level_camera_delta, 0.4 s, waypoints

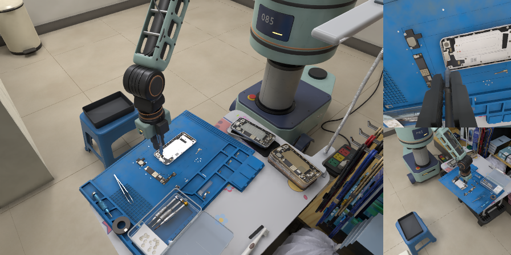R -102 600 501, 7 100 -7, 68 0 73, 10. Camera 1083, -1 71 70, 100 1 0

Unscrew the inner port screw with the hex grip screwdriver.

R503500505500628500490
